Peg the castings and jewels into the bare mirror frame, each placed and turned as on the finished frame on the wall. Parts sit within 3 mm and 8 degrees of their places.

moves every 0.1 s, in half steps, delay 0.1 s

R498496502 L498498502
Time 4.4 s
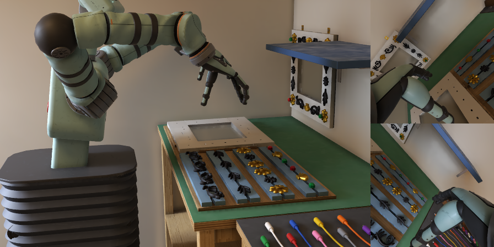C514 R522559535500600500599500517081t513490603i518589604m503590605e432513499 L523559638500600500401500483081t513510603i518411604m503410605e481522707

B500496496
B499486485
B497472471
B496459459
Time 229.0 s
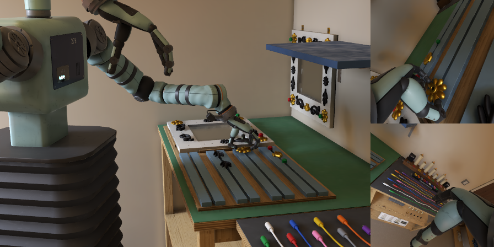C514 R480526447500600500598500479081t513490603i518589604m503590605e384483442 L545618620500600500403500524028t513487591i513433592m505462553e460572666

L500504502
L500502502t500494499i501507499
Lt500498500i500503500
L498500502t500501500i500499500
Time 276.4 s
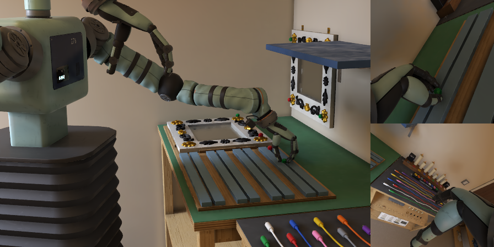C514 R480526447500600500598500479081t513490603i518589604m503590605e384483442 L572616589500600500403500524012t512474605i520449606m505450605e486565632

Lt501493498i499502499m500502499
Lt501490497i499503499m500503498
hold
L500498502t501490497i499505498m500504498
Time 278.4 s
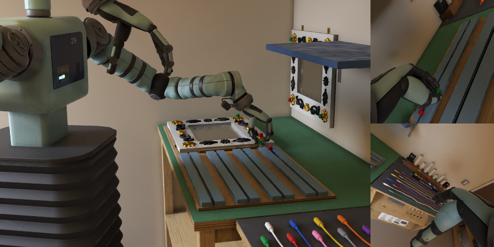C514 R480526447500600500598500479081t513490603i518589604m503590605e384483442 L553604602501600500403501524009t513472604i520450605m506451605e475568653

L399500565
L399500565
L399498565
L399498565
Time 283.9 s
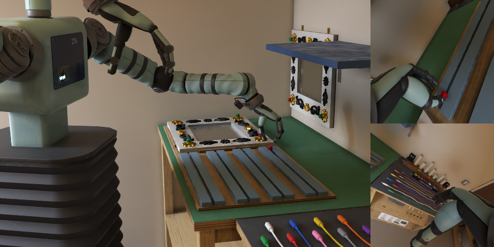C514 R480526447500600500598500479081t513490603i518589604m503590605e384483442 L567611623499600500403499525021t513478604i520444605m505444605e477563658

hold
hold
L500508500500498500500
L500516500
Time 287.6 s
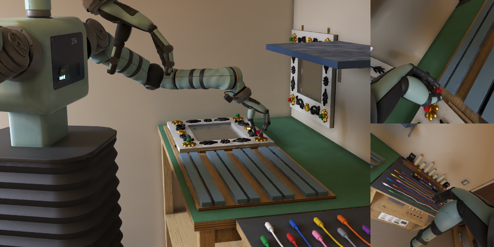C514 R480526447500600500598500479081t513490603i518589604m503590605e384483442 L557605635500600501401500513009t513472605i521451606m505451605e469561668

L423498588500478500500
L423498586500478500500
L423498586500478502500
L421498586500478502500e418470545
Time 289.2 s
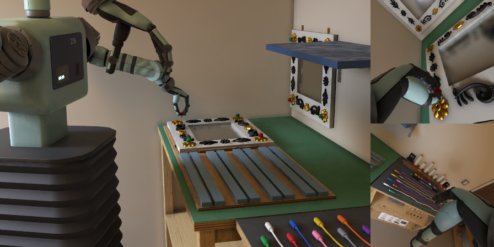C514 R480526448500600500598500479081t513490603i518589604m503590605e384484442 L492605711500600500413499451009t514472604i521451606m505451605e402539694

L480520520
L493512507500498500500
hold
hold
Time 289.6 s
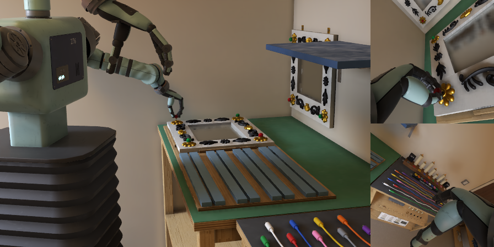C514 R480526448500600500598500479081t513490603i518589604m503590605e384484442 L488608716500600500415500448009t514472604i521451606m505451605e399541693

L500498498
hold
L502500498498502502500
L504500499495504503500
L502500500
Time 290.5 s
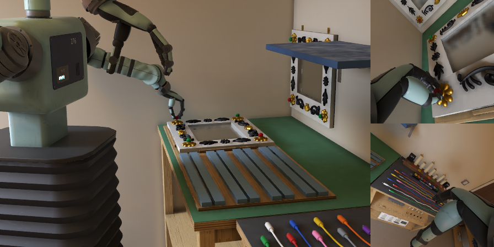C514 R480526448500600500598500479081t513490603i518589604m503590605e384484442 L488610716498600498414497450009t514472604i521451606m505451605e401540694

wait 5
L500496498
hold
hold
L498502498
L498504498t500493498i499504499m500503499
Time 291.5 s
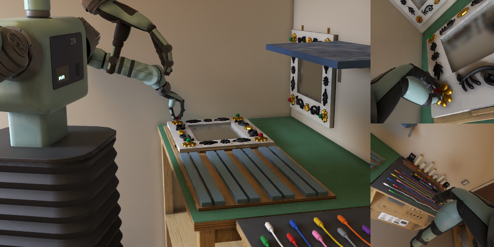C514 R480526448500600500598500479081t513490603i518589604m503590605e384484442 L488610716498600498414497450009t514472604i521451606m505451605e401541694

L500502500t500498500i500501500m500501500
Lt500501500i500499500m500499500
Lt500501500m500499500
Lt500502500i500498500m500498500
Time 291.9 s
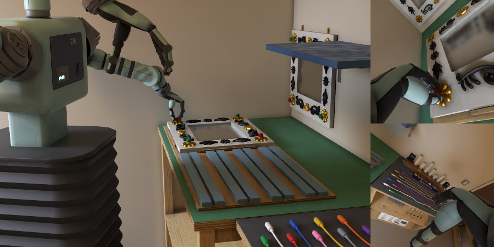C514 R480526448500600500598500479081t513490603i518589604m503590605e384484442 L488611716498600498414497450011t513473605i521450606m505451605e401541694

Lt500502500i500497500m500497500
Lt500505500i500493500m500494500
Lt500503500i499495500
hold
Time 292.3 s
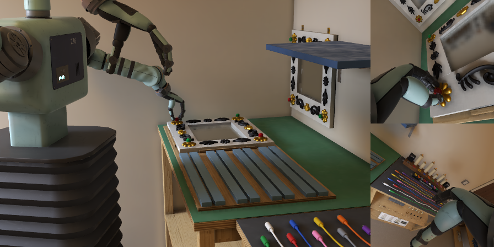C514 R480526448500600500598500479081t513490603i518589604m503590605e384484442 L488611716498600498414497450019t513477605i521445606m505446605e401541694

hold
Li500500499
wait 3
L500482500
L500464500
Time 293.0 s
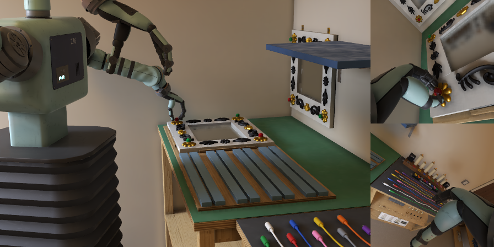C514 R480526448500600500598500479081t513490603i518589604m503590605e384484442 L488611716498600498414497450022t513478605i520444605m505444605e401541694

L498444498
L498428498e487466503
L500420498e482492496
L500424500e481510492
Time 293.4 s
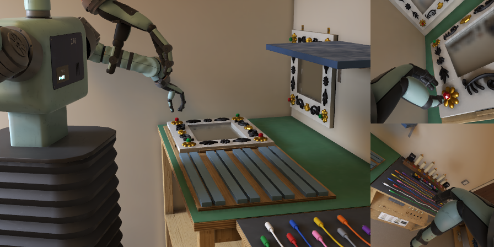C514 R480526448500600500598500479081t513490603i518589604m503590605e384484442 L488600716498600498414497450022t513478605i520444605m505444605e399535695

L500442500e491516494
L500462500500500500500e493518494
L500480500
hold
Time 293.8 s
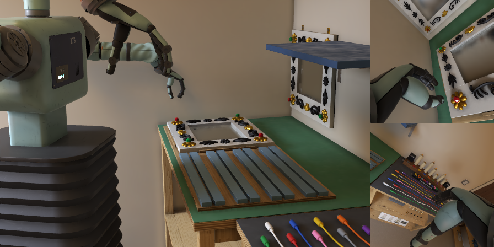C514 R480526448500600500598500479081t513490603i518589604m503590605e384483441 L488587716498600498414497450022t513478605i520444605m505444605e396538693

hold
hold
hold
hold
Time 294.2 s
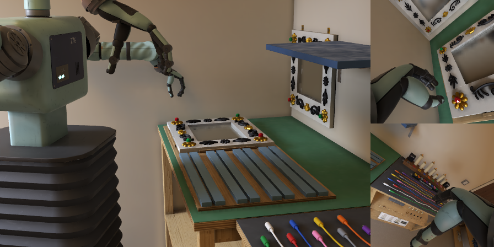C514 R480526448500600500598500479081t513490603i518589604m503590605e384483441 L488587716498600498414497450022t513478605i520444605m505444605e396538693

hold
hold
hold
hold
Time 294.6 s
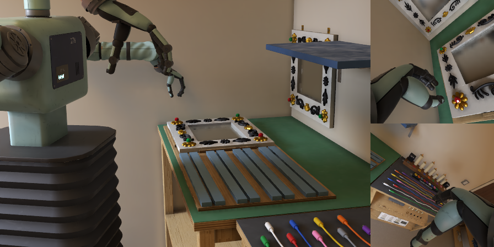C514 R480526448500600500598500479081t513490603i518589604m503590605e384483441 L488587716498600498414497450022t513478605i520444605m505444605e396538693

done
